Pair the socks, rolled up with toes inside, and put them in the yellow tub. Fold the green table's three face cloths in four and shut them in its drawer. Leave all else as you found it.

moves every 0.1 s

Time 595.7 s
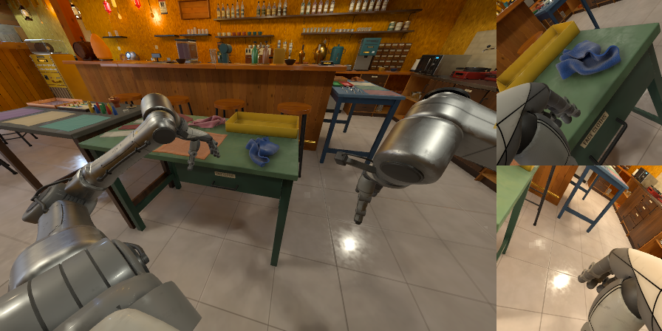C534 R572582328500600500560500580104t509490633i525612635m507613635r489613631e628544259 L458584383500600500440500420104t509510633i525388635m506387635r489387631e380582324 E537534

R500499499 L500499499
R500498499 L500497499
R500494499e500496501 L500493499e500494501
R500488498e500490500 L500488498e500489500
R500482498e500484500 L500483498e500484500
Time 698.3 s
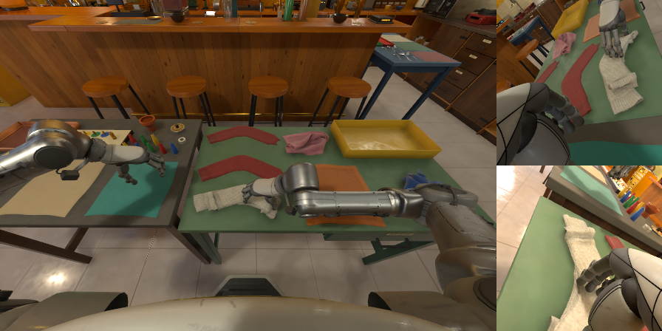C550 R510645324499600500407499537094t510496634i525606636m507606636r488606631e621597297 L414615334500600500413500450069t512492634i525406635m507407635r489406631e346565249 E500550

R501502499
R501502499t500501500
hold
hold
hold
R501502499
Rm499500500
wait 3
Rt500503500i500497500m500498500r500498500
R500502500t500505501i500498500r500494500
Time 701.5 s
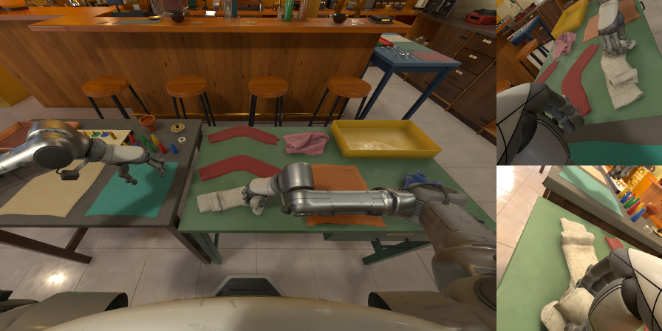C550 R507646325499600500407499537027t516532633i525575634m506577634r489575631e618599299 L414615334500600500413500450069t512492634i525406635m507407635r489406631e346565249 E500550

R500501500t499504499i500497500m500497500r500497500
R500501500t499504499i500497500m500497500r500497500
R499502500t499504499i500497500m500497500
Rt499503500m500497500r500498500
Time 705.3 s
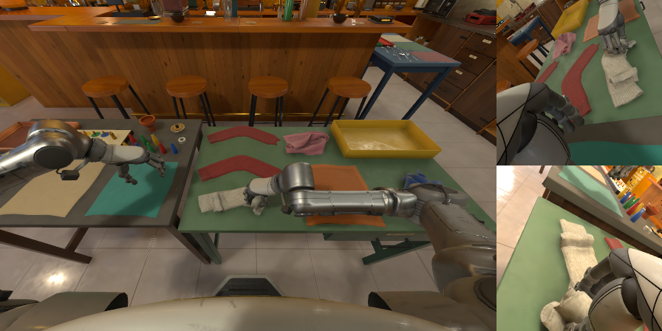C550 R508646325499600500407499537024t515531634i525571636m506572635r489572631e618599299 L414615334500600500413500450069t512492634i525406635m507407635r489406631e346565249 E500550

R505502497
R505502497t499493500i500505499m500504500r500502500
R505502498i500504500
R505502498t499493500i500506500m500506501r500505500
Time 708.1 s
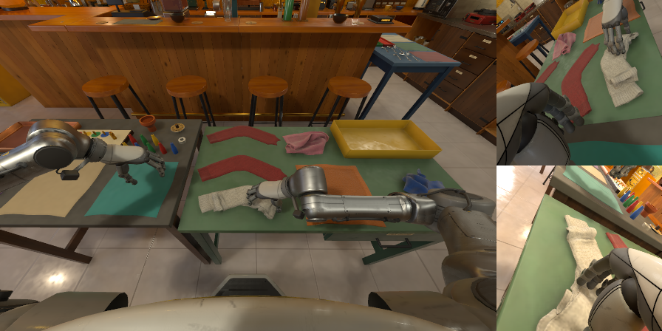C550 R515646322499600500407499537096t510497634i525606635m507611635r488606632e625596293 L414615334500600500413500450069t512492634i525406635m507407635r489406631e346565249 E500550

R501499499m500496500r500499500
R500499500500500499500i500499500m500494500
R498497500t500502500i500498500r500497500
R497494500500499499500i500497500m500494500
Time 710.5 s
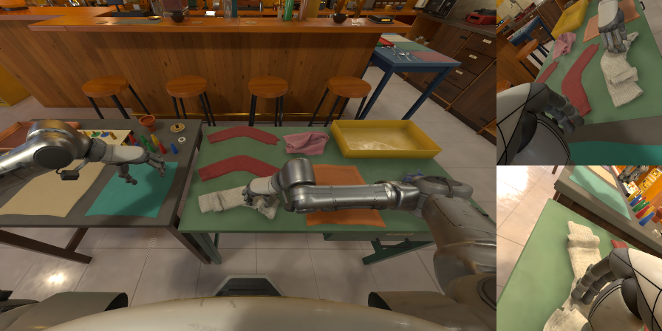C550 R509644324503600499405503531044t514520634i525579636m506582635r489580631e618595302 L414615334500600500413500450069t512492634i525406635m507407635r489406631e346565249 E500550

Rt500499500
Rt500499500
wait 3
R501501499
hold
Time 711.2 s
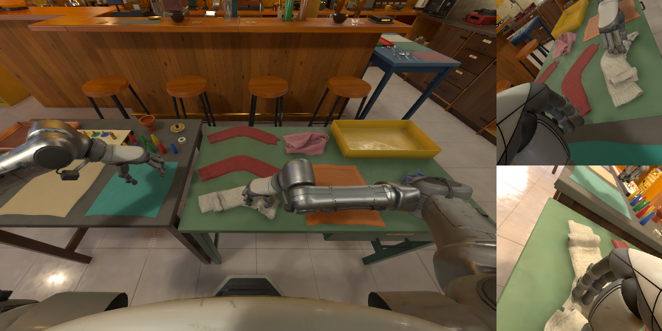C550 R509645324503600499405503531046t513519634i525582636m506582635r489583631e618595301 L414615334500600500413500450069t512492634i525406635m507407635r489406631e346565249 E500550

R501501499
R501502499
hold
Rt500499501
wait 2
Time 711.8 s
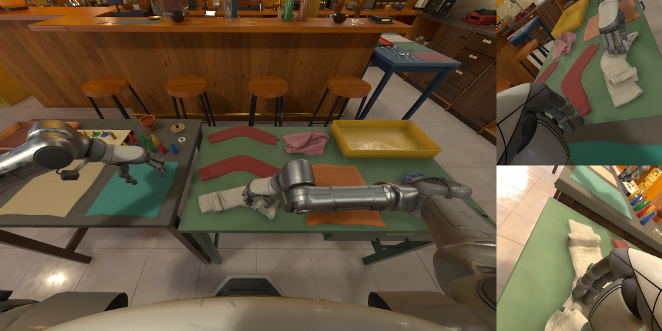C550 R509645324503600499405503531046t513520635i525582636m506582635r489583631e618595301 L414615334500600500413500450069t512492634i525406635m507407635r489406631e346565249 E500550

R501502499
Rt500499500
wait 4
Rt500499500
hold
hold
Rt500501500i500498500m500498500r500498500
Rt500505500i500497500m500499500r500495500
R500502500t501510498i500494499m500498499r500494500
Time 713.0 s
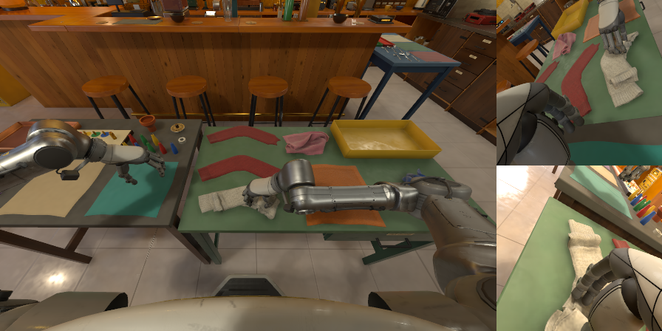C550 R509645324503600499405503531044t514521634i525580636m506581635r489579631e618595301 L414615334500600500413500450069t512492634i525406635m507407635r489406631e346565249 E500550

Rt501516497i499492498m500496499r500495500
R499501500t501515497i499493498m500496499r500497500
Rt500510499i500495500m500496500r500497500
R500501499t500506499i500496500m500496500r500497500
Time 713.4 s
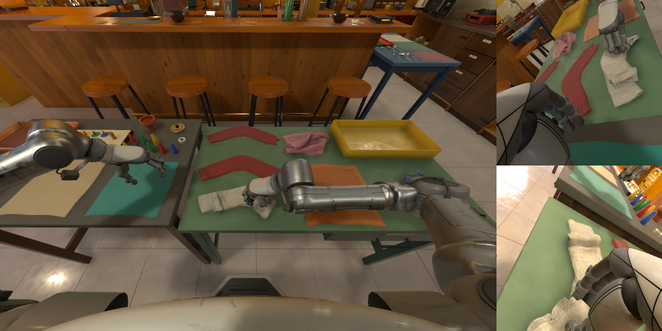C550 R508645324503600499405503531023t516535632i524572634m506577634r489575631e618595302 L414615334500600500413500450069t512492634i525406635m507407635r489406631e346565249 E500550

R500502499t499505499i500496500m500496500r500496500
R499501499t500506499i500496500m500496500r500496500
Rt499505500i500497500m500496500
R500502500t499505499i500497499r500497500
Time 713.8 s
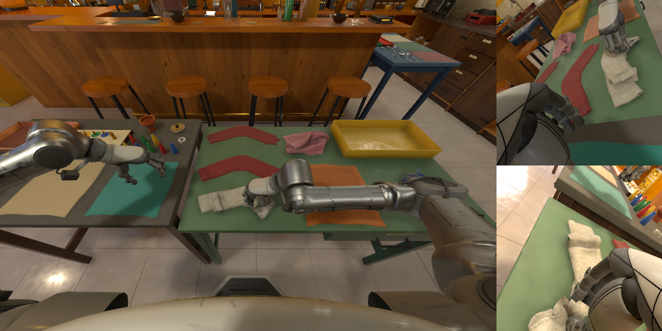C550 R508645324503600499405503531015t517538632i524568634m506572635r489570631e617596302 L414615334500600500413500450069t512492634i525406635m507407635r489406631e346565249 E500550

R500502500t500505499i500496499m500496499r500496500
Rt500506498m500496499
R500502499t499505499
R499502499t499505499i500497500r500498500
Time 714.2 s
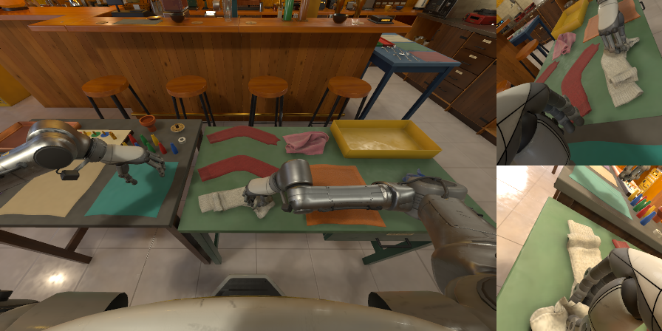C550 R507645325503600500405503531011t517540631i525565634m506569634r489567632e617596302 L414615334500600500413500450069t512492634i525406635m507407635r489406631e346565249 E500550

Rt499505499m500498500
R500501500t500505499m500497500
Rt500506499i499497499r500498500
R500502499t500506499i499496499m500497500
Rt500507498r500498500
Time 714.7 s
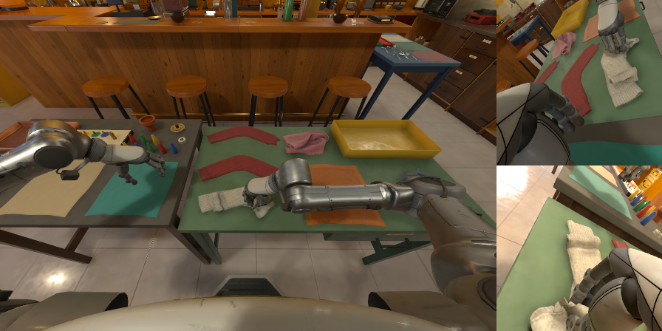C550 R507645325503600500405503531009t517540632i524564634m506568635r489565632e617596303 L414615334500600500413500450069t512492634i525406635m507407635r489406631e346565249 E500550

R501501499t500507498i500496499m500497499r500498500
Rt500508498i500496499m500497499
Rt500507498
Rt500508498m500496499r500498499
Rt500508498i499495499
Rt500508498
Rt500509497
Rt500509497i499495498m500496499r500498500
R501501499t500509497
Rt500509497
Rt500509497
Rt500509497
Rt500509497
Rt500509497
Rt500509497
R501499499t500509497
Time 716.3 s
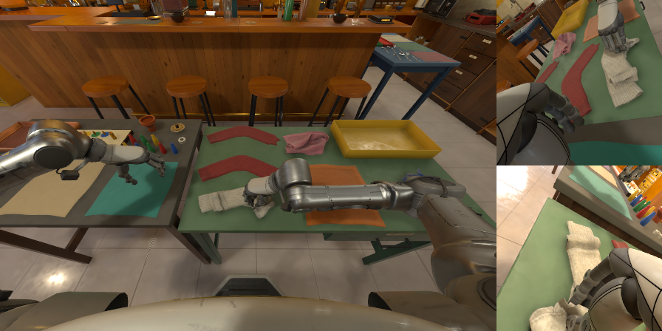C550 R507645325503600499405503531007t517541633i524563634m507566635r489562631e617596303 L414615334500600500413500450069t512492634i525406635m507407635r489406631e346565249 E500550

R501498500500500502500t500509497
R501498501501500504500t500509497i500495499
R502495501502499505500t500509497
R503491502502498507500t500509497
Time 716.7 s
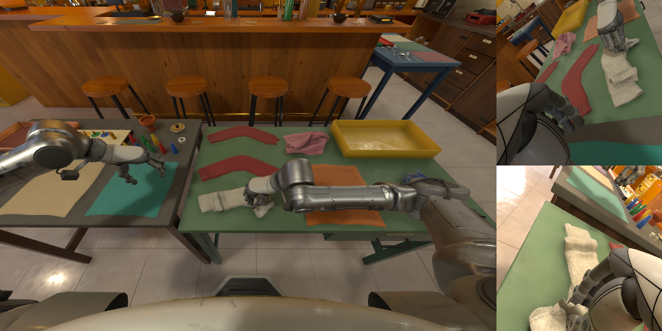C550 R507644325499600501405499530007t517541633i525563635m507566635r489561631e618596301 L414615334500600500413500450069t512492634i525406635m507407635r489406631e346565249 E500550

R503489503502498508500t500509497i499494498m500496499r500499500
R503488504503498510500t500509497
R503487505503498512500t500509497
R503487505503498513500t500509497r500499500
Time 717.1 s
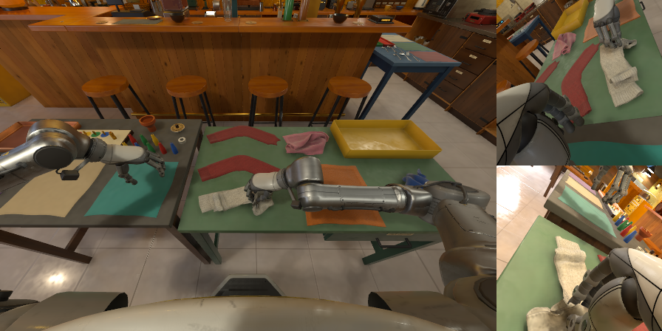C550 R507639327485599504405484527007t517541633i524563635m507565635r489561632e624594296 L414615334500600500413500450069t512492634i525406635m507407635r489406631e346565249 E500550

R503488504503497514500t500509497
R503488505504497514500t500509497
R503490505503497512500t500509497
R503491504503498510500t500509497
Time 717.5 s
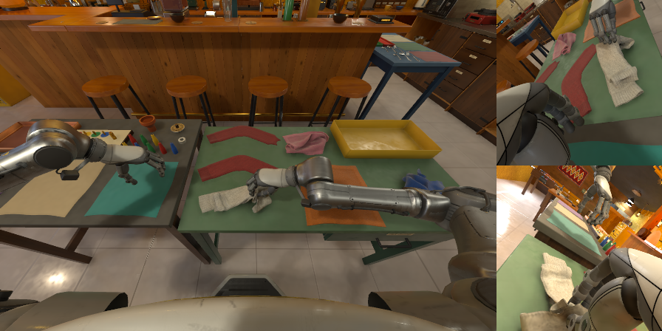C550 R507634330467594507409466522006t517542633i524563635m507565635r489561632e629592291 L414615334500600500413500450069t512492634i525406635m507407635r489406631e346565249 E500550

R502493503502498508500t500509497
R502495501502499506500t500509497
Rt500509497m500496498
R501499500500500501500t500509497r500499500
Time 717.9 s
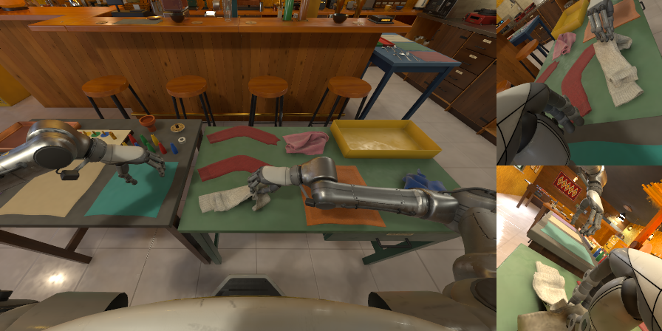C550 R507632331459591509411458519006t517542633i524563635m507565635r489560632e632590289 L414615334500600500413500450069t512492634i525406635m507407635r489406631e346565249 E500550

Rt500509497
Rt500509497
Rt500509497
Rt500509497
R502500499500499501500t500509497
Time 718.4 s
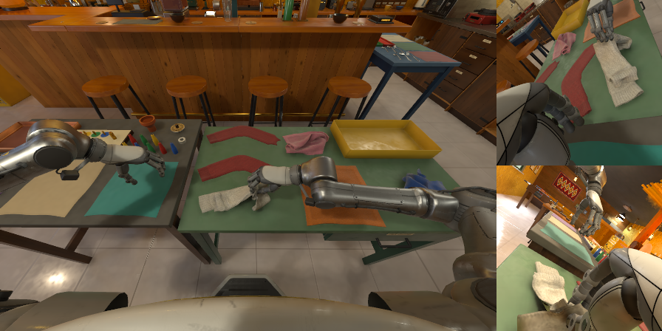C550 R507632331458591509411458519006t517542633i524563635m507565635r489560632e631590290 L414615334500600500413500450069t512492634i525406635m507407635r489406631e346565249 E500550

R504501499501498502500t500509497
R507501499501497504500t500509497
R509502499501496506500t500509497
R511503500501495507500t500509497
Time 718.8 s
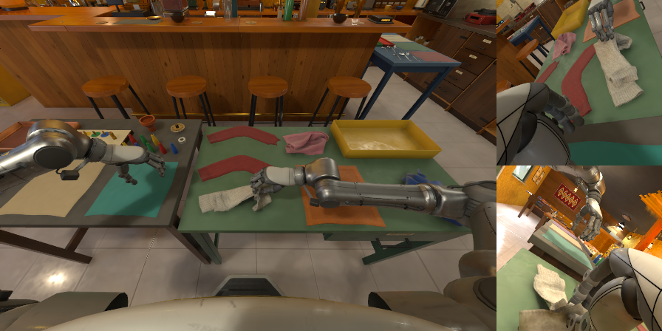C550 R510633331452588508414452514005t517542633i524563635m507565635r489560632e634585290 L414615334500600500413500450069t512492634i525406635m507407635r489406631e346565249 E500550

R510504499501494509500t500509497
R510505501501495509500t500509497e493435536
R512506502501496508500t500509497e482434541
R515506502501496507500t500509497e479446535
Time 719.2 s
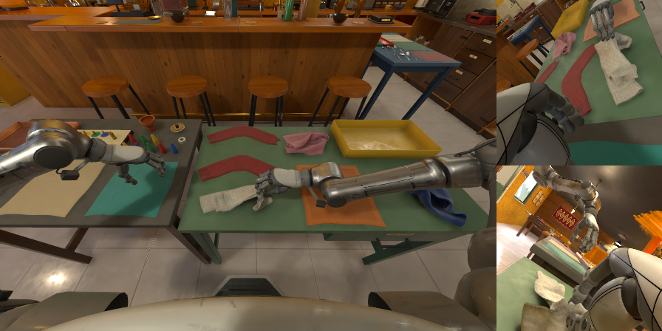C550 R513635331441581506420441508005t517542633i524563635m507565635r489560632e632562302 L414615334500600500413500450069t512492634i525406635m507407635r489406631e346565249 E500550

R516506502501496506500t500509497
R514508499500495505500t500509497
R512509498500495505500t500509497
R511509499500496505500t500509497
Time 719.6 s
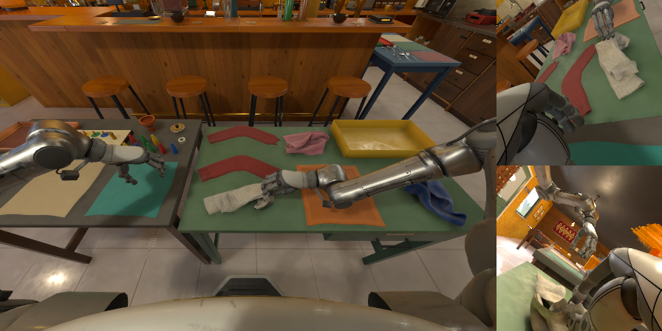C550 R519638332435576503424435502005t517543632i524563635m507565635r489560632e627554308 L414615334500600500413500450069t512492634i525406635m507407635r489406631e346565249 E500550

R510510499500496505500t500508497
R510510499499496504500t500508497
R510510499499497503500t500508497i499493498
R509509499500497502500t500508497
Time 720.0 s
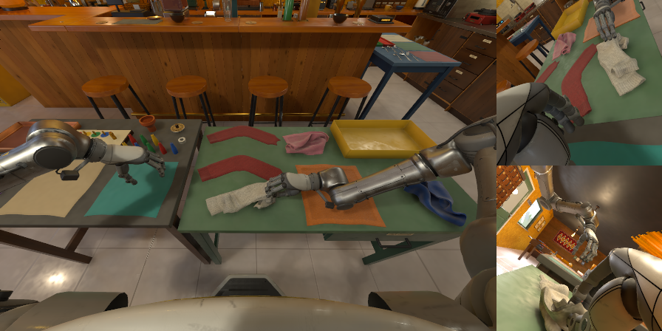C550 R522641332431572499428431499005t517543632i524563635m507565635r489560632e625556310 L414615334500600500413500450069t512492634i525406635m507407635r489406631e346565249 E500550

R507509499500498502500t500508498
R506507499500498502500t500509498
R505506499t500509497
R503504499t500509497m499495499r500499499
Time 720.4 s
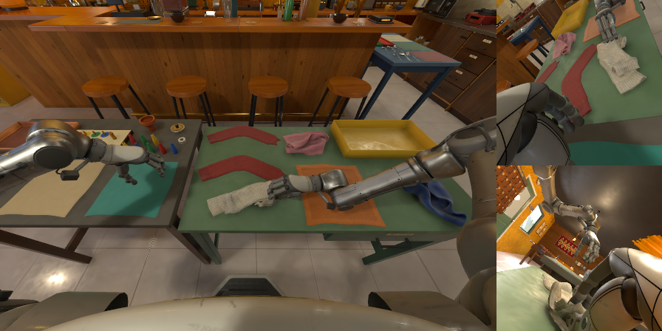C550 R524644331429571497429429498005t517543633i524563635m507565635r489560632e624559311 L414615334500600500413500450069t512492634i525406635m507407635r489406631e346565249 E500550

Rt500509497r500498499
Rt500509497
Rt500509497i499492497r500498500
Rt500510497
Rt500510497
Rt500510497
R500499499t500510497m500494498
R500498499t500510496i499491497
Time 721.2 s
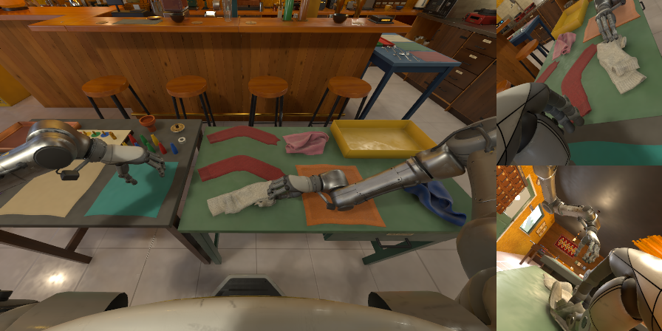C550 R524644331429571497429429498005t517543633i524563635m506565636r489559632e624559311 L414615334500600500413500450069t512492634i525406635m507407635r489406631e346565249 E500550

R499497499t500509497i499492498m500495498
R499497499t500503499i500495499m500497499r500501500
R500496498t499495500i500501499m500500499r500506500
R500496498t499491501i500504500m500503500r500509499
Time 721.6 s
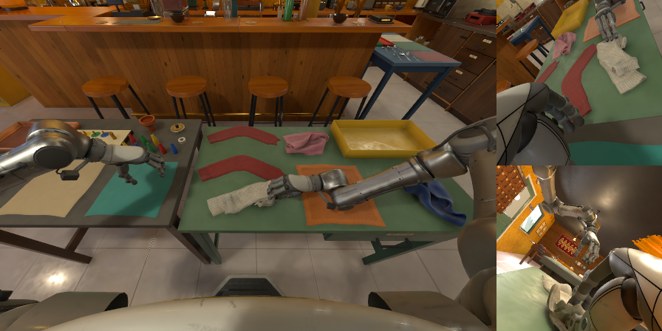C550 R524643331430571497429429498008t517540634i525563635m506565635r489563632e624558311 L414615334500600500413500450069t512492634i525406635m507407635r489406631e346565249 E500550

R500496498t499494501i500503500m500501500r500505499
R500496499t499493501i500505501m500504500r500505500
R501495499t499497500i500503500
R501495499t499495500i500505500m500505500r500506500
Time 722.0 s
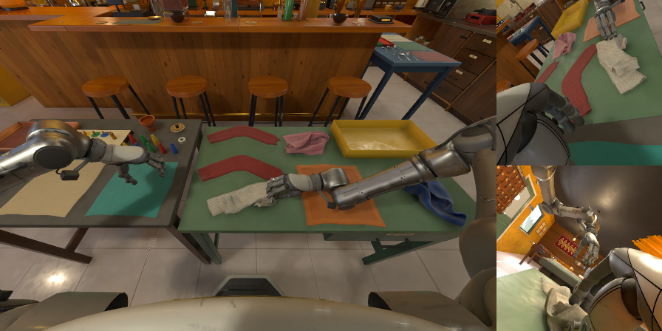C550 R524641331430571497429430498020t516533634i525569636m506569636r489569631e625557310 L414615334500600500413500450069t512492634i525406635m507407635r489406631e346565249 E500550

R503496499500500499500t500499500i500501500m500501500r500502500
R507496499501500496500t499497500i500503500m500503500r500504500
R512495499501500494500r500502500e507488494
R516494499500500493500t499495500i500505500m500505500r500505500e510488491
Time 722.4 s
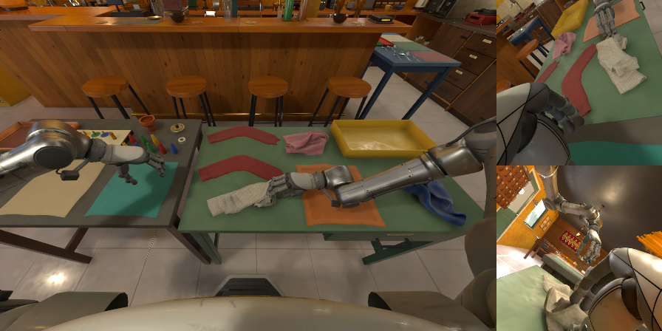C550 R527640331434575498425434497027t515529634i525572635m506573636r488573631e627553309 L414615334500600500413500450069t512492634i525406635m507407635r489406631e346565249 E500550

R515494499500500493500t500498500i500501500m500501500r500501500e511490489
R511494499500500492500t499496500i500504500m500503500r500503500
R506493500500500492500t500499500i500501500m500501500r500501500
R503493500500501491500t499495500i500505500m500505500r500505500
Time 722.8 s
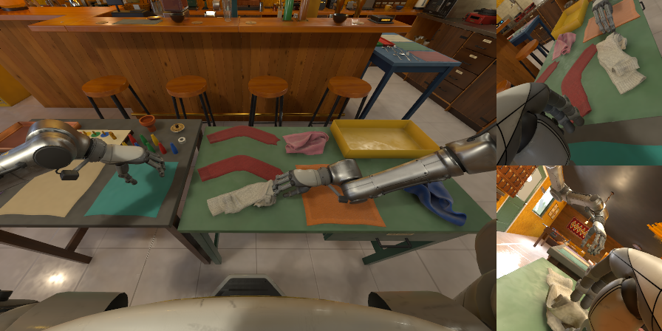C550 R531638331443582498418443498033t514526634i525576636m506576636r488576631e630548305 L414615334500600500413500450069t512492634i525406635m507407635r489406631e345565249 E500550

R502493499500501490500t500499500i500501500m500501500r500501500
R502492499501501490500t499496500i500504500m500504500r500504500
R502492499501500490500t500499500i500501500m500501500r500501500
R501491498500500491500t499495500i500504500m500505500r500504500
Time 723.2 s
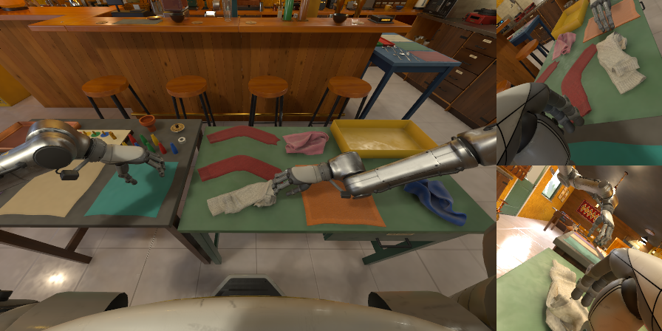C550 R532635331456590500410456498040t514523634i525579636m506579636r488580631e630541305 L414615334500600500413500450069t512492634i525406635m507407635r489406631e345565249 E500550

R501491499500501491500t500499500i500501500m500501500r500501500
R500491499500501490500t499496500i500504500m500504500r500504500
R500491499500501491500t500499500i500501500m500501500r500501500
R500492499500501492500t499496500i500504500m500504500r500504500
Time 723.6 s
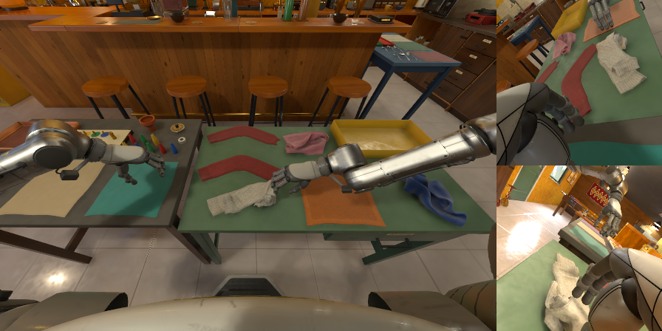C550 R532632331468595500405468500047t513520634i525582636m506583636r488583631e629533305 L414615334500600500413500450069t512492634i525406635m507407635r489406631e346565249 E500550

R501494499500500494500t500499500i500501500m500501500r500501500
R500495499500500495500t499496500i500504500m500504500r500504500
R500497498500500497500t499493500i500507500m500506500r500507500
Rt499491500i500510500m500509500r500509500
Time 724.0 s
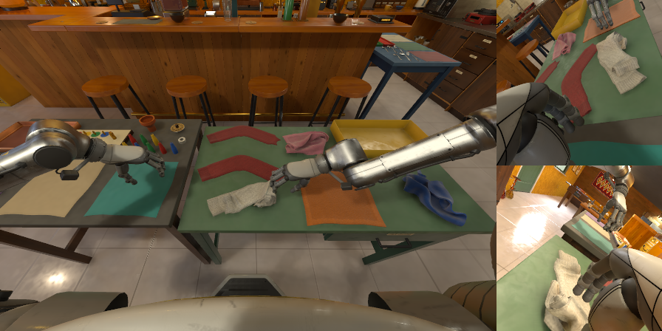C550 R532630331474596500404474500058t512514634i525588636m506588636r488589631e627529306 L414615334500600500413500450069t512492634i525406635m507407635r489406631e346565249 E500550

R501499499i500507500
hold
hold
Rt500501500i500503500m500501500
Rt502515502i501516498m500511501r500504500
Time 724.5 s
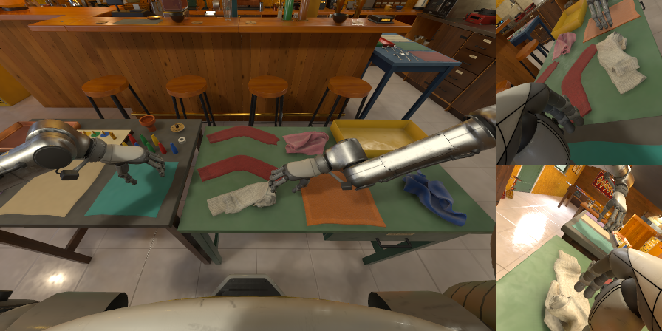C550 R532630331474596500404474500068t512509634i525594636m506593636r488594631e627529306 L414615334500600500413500450069t512492634i525406635m507407635r489406631e346565249 E500550

Rt508547498i502532491m500530500r499521499
Rt513572484i503549477m499553488r497536494
Rt516577466i503543473m498556476r494550479
Rt511550471i502525481m498538476r494539477
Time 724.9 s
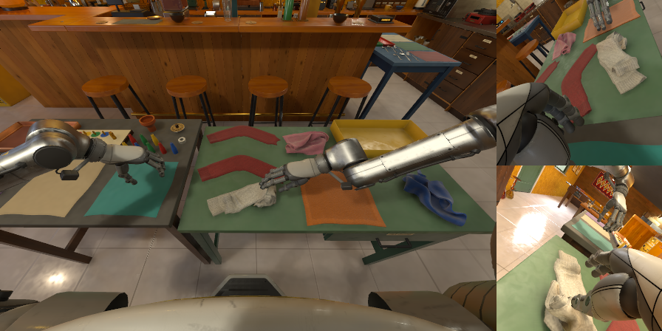C550 R532630331474596500404474500051t524579623i528644615m506648626r485632624e627529306 L414615334500600500413500450069t512492634i525406635m507407635r489406631e346565249 E500550

Rt505522482i501510490
Rt502507494i500504496m500506494r498509492
Rt501505495r499504496
Rt500502498i500499500
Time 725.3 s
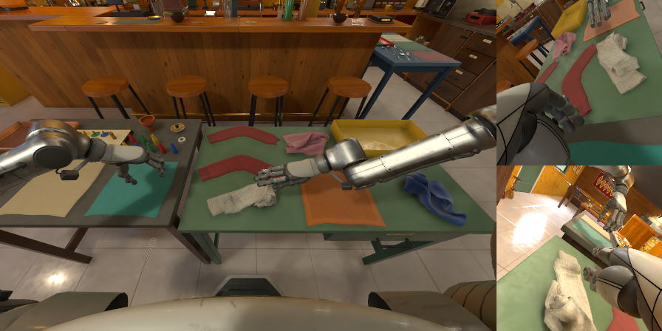C550 R532630331474596500404474500042t530602604i529655605m505666610r481656606e627529306 L414615334500600500413500450069t512492634i525406635m507407635r489406631e346565249 E500550

Rt496483515i499490510m500494506r501498501
Rt488446532i498480518m501482515r503490510
Rt482410532i497466525m502467521r505483515
Rt484411515i498474517m502457517r506464521
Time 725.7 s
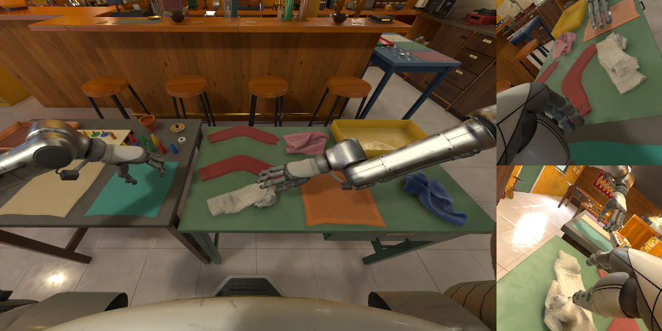C550 R532630331474596500404474500070t519554634i527634624m506647626r484647615e627529306 L414615334500600500413500450069t512492634i525406635m507407635r489406631e346565249 E500550

Ri498480510m501467510r505474514
Rt495469495i499490504m500482503r503481508
Rr501491503
Rr500493502
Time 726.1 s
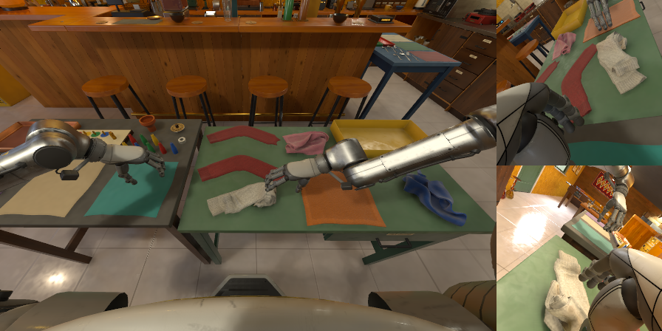C550 R532630331474596500404474500104t509492634i525614634m507613635r489617630e627529306 L414615334500600500413500450069t512492634i525406635m507407635r489406631e346565249 E500550

R499500499500500499500t500498499i500498501m500498500r500495501
R494500499500500498500
R488499499501500496500t500502501i500497501m500497500r500497500
R483499500501499494500r500498500
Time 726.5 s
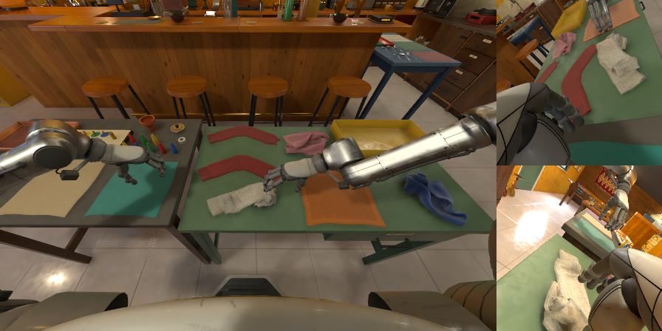C550 R530630331477597500403477500104t509491633i525611635m507611635r489612631e625529307 L414615334500600500413500450069t512492634i525406635m507407635r489406631e346565249 E500550

R479499500500499492500t501504501i500498500m500497500r500497500
R476499500500498491500t500502500m500499500r500497500
R479499499500498490500t500506501i500498500m500498500r500495500
R484499499501499490500t500501500i500498500m500497500r500498500
